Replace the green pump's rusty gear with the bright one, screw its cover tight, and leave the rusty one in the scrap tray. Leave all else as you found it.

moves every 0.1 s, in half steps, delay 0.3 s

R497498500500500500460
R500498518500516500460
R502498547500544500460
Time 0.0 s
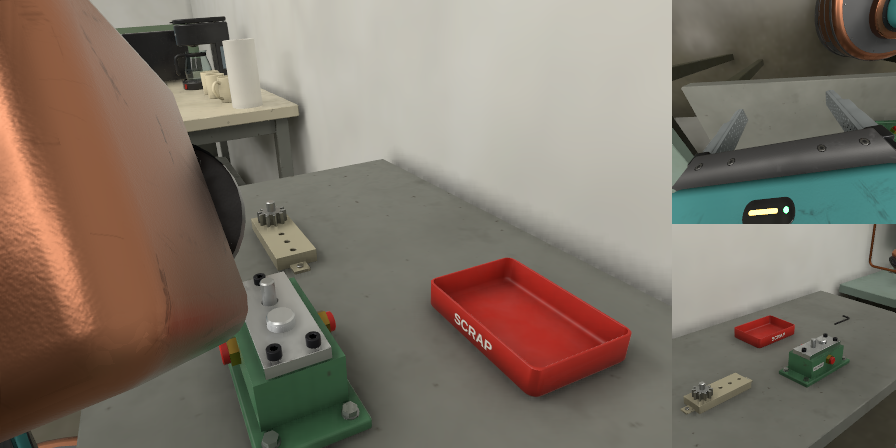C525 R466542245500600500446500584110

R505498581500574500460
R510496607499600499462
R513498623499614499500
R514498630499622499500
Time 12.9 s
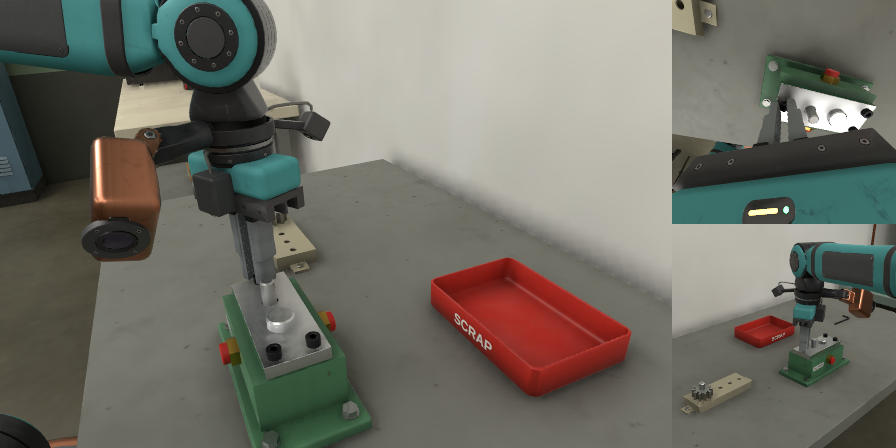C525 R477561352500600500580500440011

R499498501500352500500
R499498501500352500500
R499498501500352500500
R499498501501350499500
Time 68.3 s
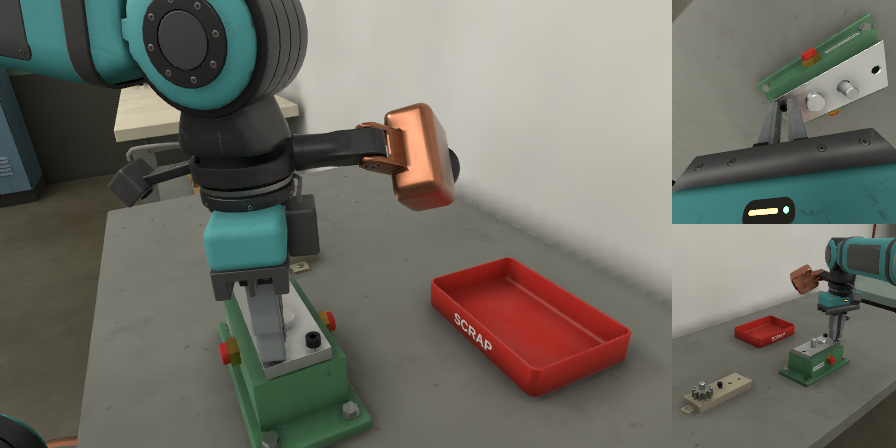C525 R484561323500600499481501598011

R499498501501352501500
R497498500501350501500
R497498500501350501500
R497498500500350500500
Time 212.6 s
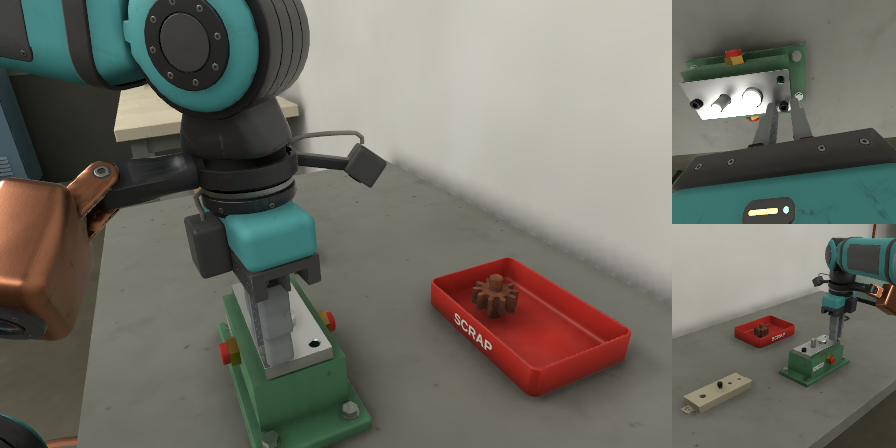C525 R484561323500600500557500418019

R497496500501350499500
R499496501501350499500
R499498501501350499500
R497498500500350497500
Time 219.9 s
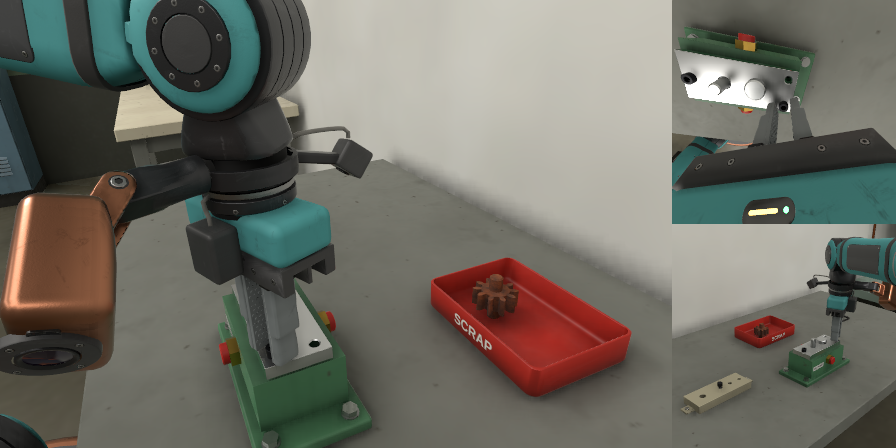C525 R485561323500600500578500438019

R497498500499350499500
R497498500500350500500
R497498500501352499500
R497496500501352499500
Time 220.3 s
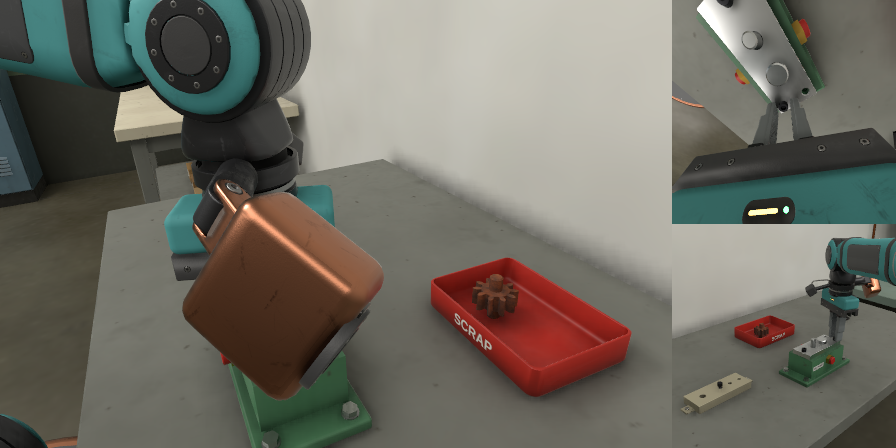C525 R485561323500600500599500514019

R497496500501350499500
R497496500501350499500
R497498500500350500500
R497498500500350500500
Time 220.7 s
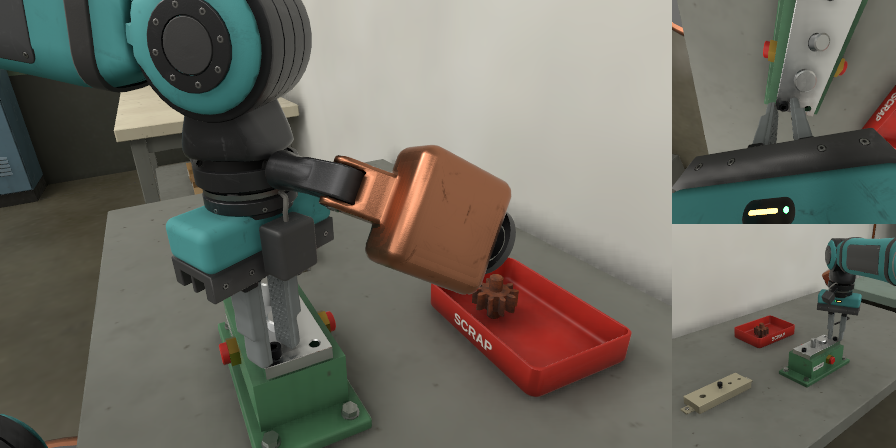C525 R485561323500600500559500581019

R499498501500350500500
R499498501503350500500
R497498500501350501500
R497498500501352501500
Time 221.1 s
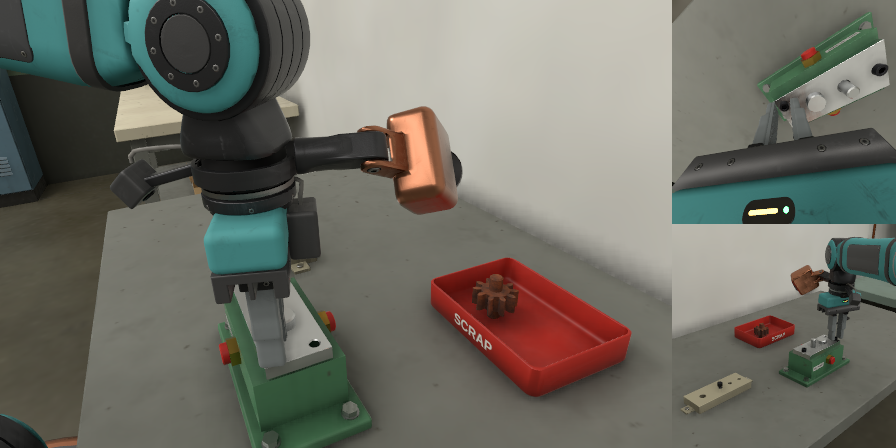C525 R484561323500600500482500598019

R497498500500352500500
R497498500500352500500
R497498500500350500500
R497498500501358501500
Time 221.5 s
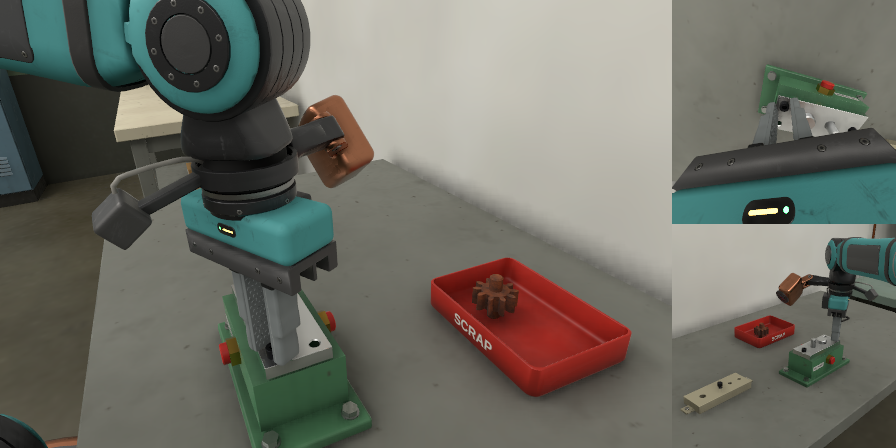C525 R484561323500600500417500555019

R499498501501394501500
hold
hold
R497498500500492500481
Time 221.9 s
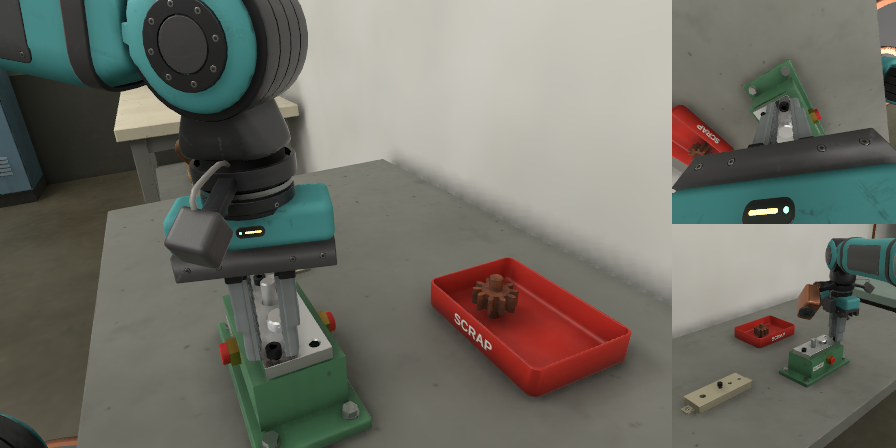C525 R484561323500600500402500479019

hold
hold
hold
R497498500500506500500
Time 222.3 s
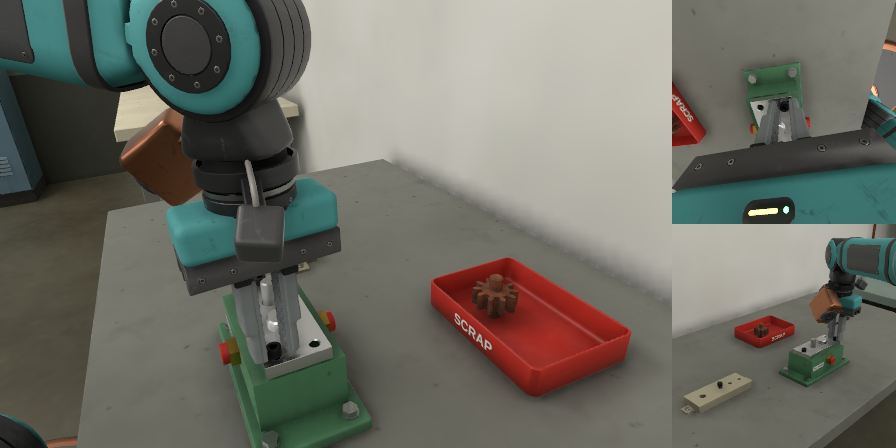C525 R484561323500600500411500454011

R497498500500544500500
R497498500500588500500
R497498500500624500500
R497498500500640500500
R497498500500646500500
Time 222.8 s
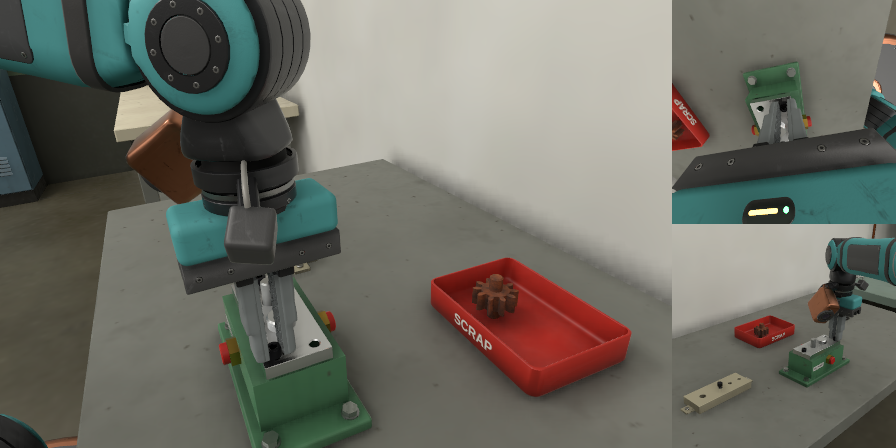C525 R484561323500600500407500464011

R497498500499648499500
R499498501499650499500
R499498501499650499500
R499498501499650499500
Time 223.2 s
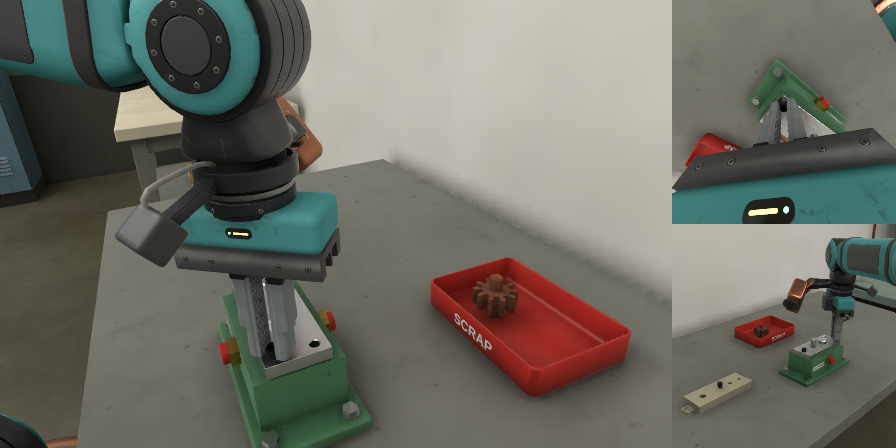C525 R484561323499600500407499536011

R499498501499648499500
R497498500499648499500
R497498500499650499500
R497498500500650500500
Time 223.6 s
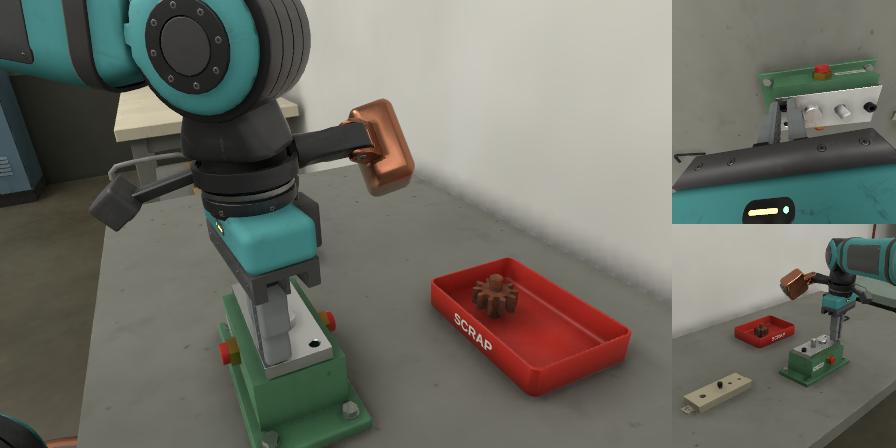C525 R484561323500600500461499592011

R499498499500650500500
R499498499500650500500
R499498499499650501500
R499498499499650501500
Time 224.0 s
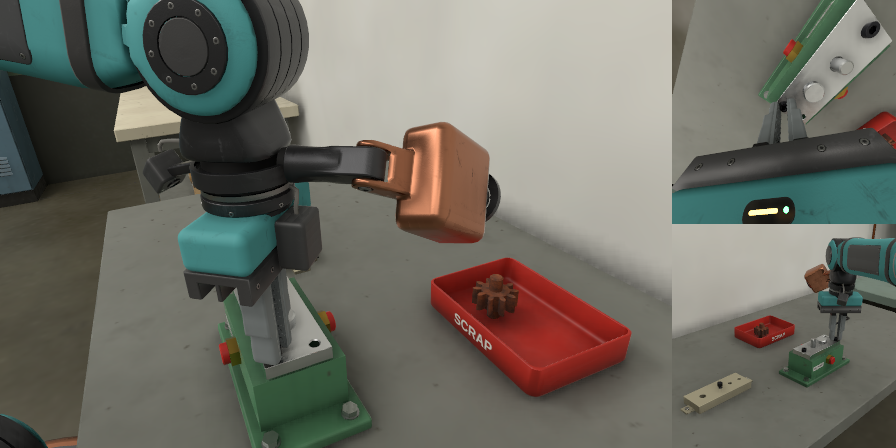C525 R484561323500600501539499592011

R497498500499648501500
R497498500499648501500
R497498500499650501500
R497498500499650501500
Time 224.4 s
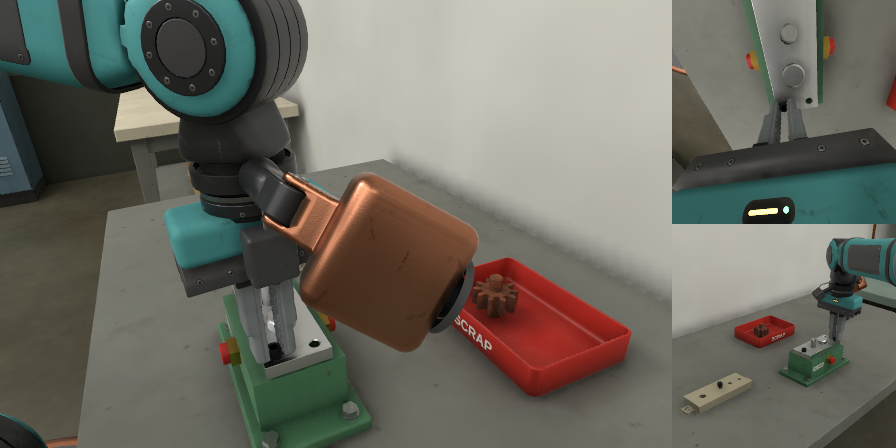C525 R484561323500600501594499535011

R497498500499650501500
R497498500499650501500
R497498500500650503500
R497498500501650501500
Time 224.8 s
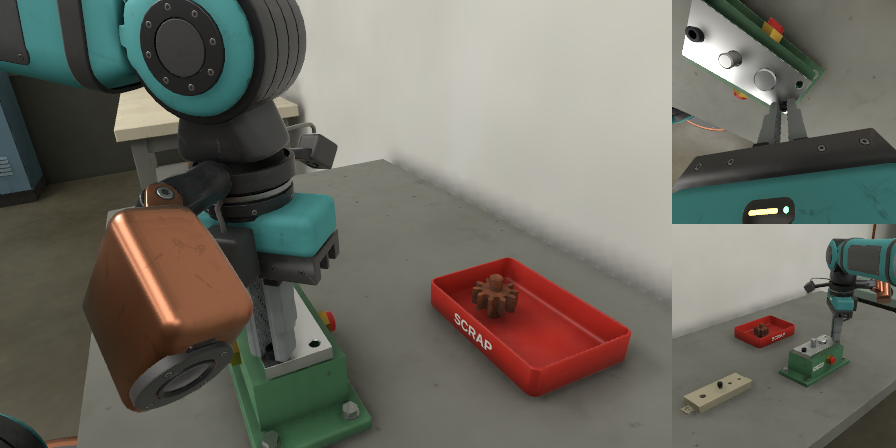C525 R484562323501600500590499457011

R497498500501642501500
R497498500500604500500
R497498500500562500500
hold
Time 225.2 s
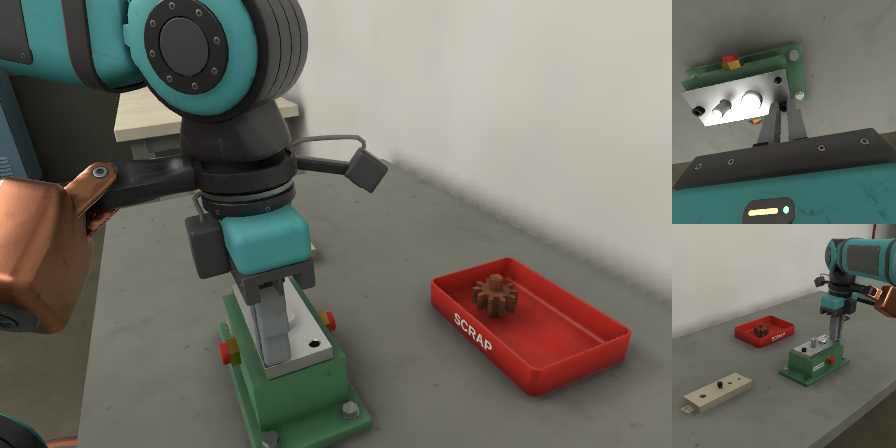C525 R484562323500600499531499405011

hold
hold
hold
R497498500500500500510
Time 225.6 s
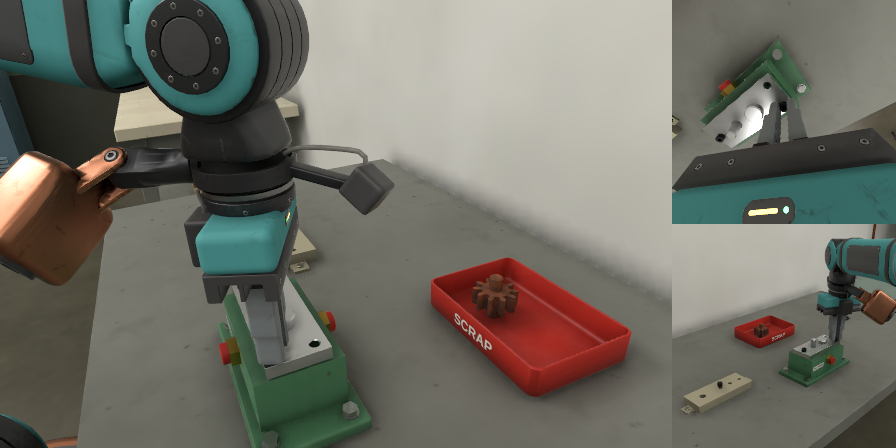C525 R484562323500600499496499400011

R497498500500500500508
hold
hold
R499496501500492500500
